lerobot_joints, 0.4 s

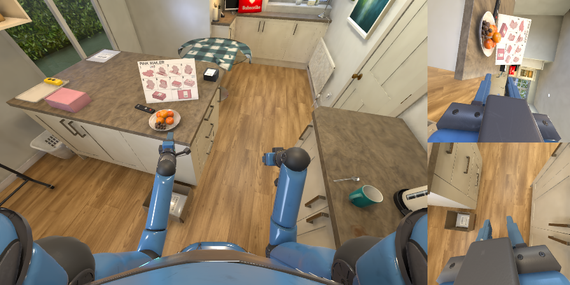R joints 7 1 138 4 -108 -5, 475 -250 1098, 53 0 -85, 0 -100 0, 35. L joints -4 -3 111 -21 -34 104, 623 224 1074, 96 13 -24, 25 -7 96, 34. Torso joints 766. Base. Head 0 52. Camera 104 1 1686, 62 0 -78, 0 -100 0
{"right_j1.pos": 7.1, "right_j2.pos": 1.5, "right_j3.pos": 138.2, "right_j4.pos": 4.0, "right_j5.pos": -107.8, "right_j6.pos": -4.8, "right_grip.pos": 37, "left_j1.pos": -3.7, "left_j2.pos": -3.2, "left_j3.pos": 111.1, "left_j4.pos": -20.6, "left_j5.pos": -34.0, "left_j6.pos": 104.1, "left_grip.pos": 36, "t1.pos": 766.4, "forward.pos": 0.0, "left.pos": 0.0, "turn_left.pos": 0.0, "pan.pos": 0.0, "tilt.pos": 51.5}

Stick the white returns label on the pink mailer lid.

{"right_j1.pos": 7.3, "right_j2.pos": 1.5, "right_j3.pos": 138.2, "right_j4.pos": 4.1, "right_j5.pos": -107.8, "right_j6.pos": -4.9, "right_grip.pos": 37, "left_j1.pos": -3.8, "left_j2.pos": -3.2, "left_j3.pos": 111.1, "left_j4.pos": -20.8, "left_j5.pos": -34.0, "left_j6.pos": 104.2, "left_grip.pos": 36, "t1.pos": 766.4, "forward.pos": 41.0, "left.pos": -12.7, "turn_left.pos": 0.0, "pan.pos": 0.0, "tilt.pos": 51.5}
